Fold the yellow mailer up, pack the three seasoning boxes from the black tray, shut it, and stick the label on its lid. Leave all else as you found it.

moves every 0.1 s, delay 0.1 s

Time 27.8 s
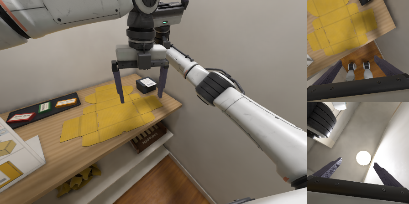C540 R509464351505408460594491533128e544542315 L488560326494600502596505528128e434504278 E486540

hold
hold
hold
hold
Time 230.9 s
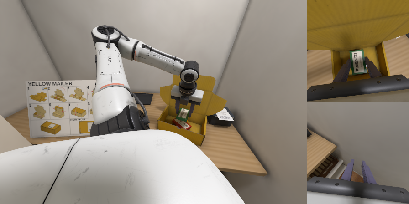C533 R588580242559578521530503405030e568497162 L541595360514595528589500455055e461507353 E580533

L500521500
L500515500
L499512500
L500511499500500500516
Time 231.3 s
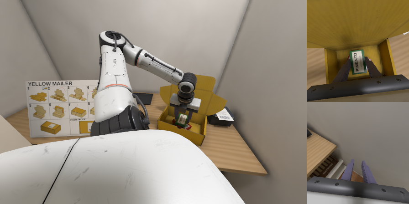C533 R588580242559578521530503405030e568497162 L541603361514595528589500455055e463510355 E580533

L500507499
hold
hold
hold
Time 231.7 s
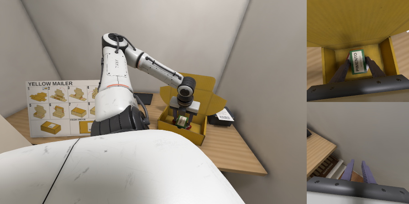C533 R588580242559578521530503405030e568497162 L541606360514595528589500455071e464511355 E580533

hold
L500485500
L500469500
L500462500
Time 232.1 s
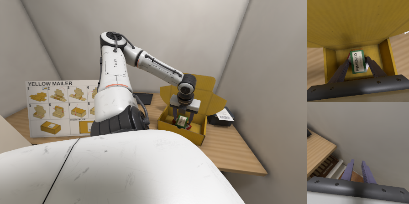C533 R588580242559578521530503405030e568497162 L541599360514595528589500455071e462508353 E580533

L500463500
L500464500
L500467500
L500480501
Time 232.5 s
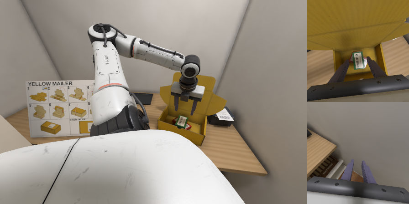C533 R588580242559578521530503405030e568497162 L541583360514595528589500455071e458504350 E580533

L500494500
hold
hold
hold
L503499498499501499500e501498499
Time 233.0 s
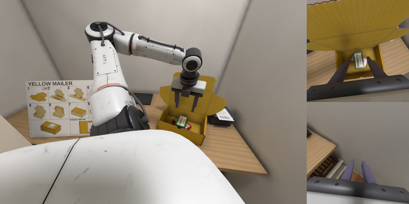C533 R588580242559578521530503405030e568497162 L541581360514595528589500455071e457504349 E580533

L511496491498504497500e502497499
L522490480497508494500e504497500
L531484469495512491500e505498500
L539477458493516488500e505498501
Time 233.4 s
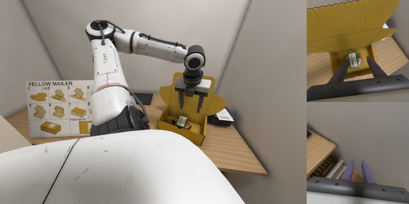C533 R588580242559578521530503405030e568497162 L549577352525595521583490445071e459502349 E580533

L544470447492520485500e506498501
L545462437491522483500e506499502
L542454428490524481500e506500502
L537446422489525479500e506500502
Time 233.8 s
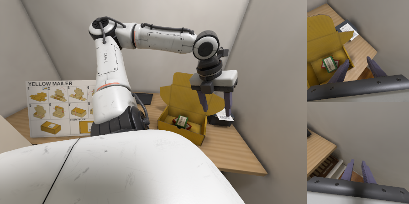C533 R588580242559578521530503405030e568497162 L568561325551586497556465425071e463501349 E580533

L529440419489526478500e506501502
L519437419490525477500e506502503
L510437422490523478500e506503504
L501439429490521479500e506503504
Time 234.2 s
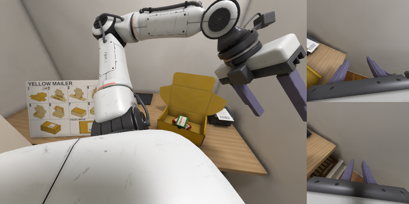C533 R588580242559578521530503405030e568497162 L577534290568564464511443419071e466499349 E580533

L494443439490519481500e505504504
L489450449492516484500
L488459460493512487500
L490470471494509490500
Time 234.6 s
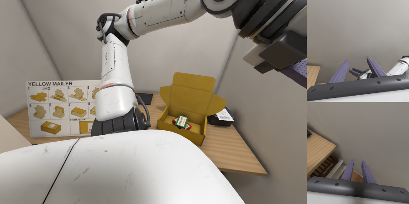C533 R588580242559578521530503405030e568497162 L574513267570542442478435427071e467499350 E580533

L493481483496506494500
L497491493498503497500
hold
hold
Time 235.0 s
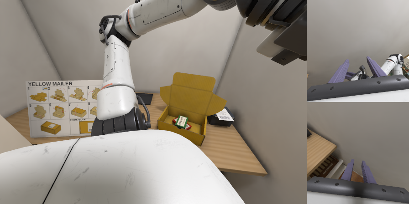C533 R588580242559578521530503405030e568497162 L572507262569536437471434431071e468500351 E580533

hold
L500501501
L501504507501498501500
L502508517501496503500
L502512526502493505500
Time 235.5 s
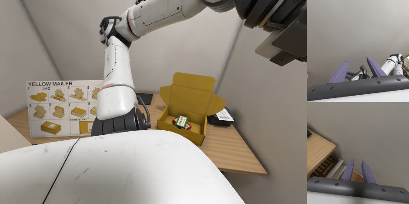C533 R588580242559578521530503405030e568497162 L572509265570537439473434429071e467502352 E580533

L502516536502490506500
L502521544503487508500
L501526552503485510500
L500529557502483511500e488520505
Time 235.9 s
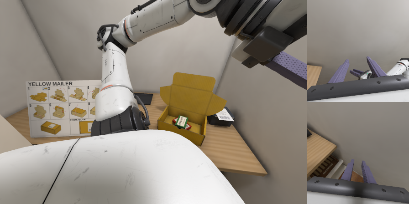C533 R588580242559578521530503405030e568497162 L573517282574547452492435425071e462508354 E580533

L498533560502481513500e490522507
L495536562502480514500e492521506
L493538561501479514500e493522506
L491538558501478513500e497521505
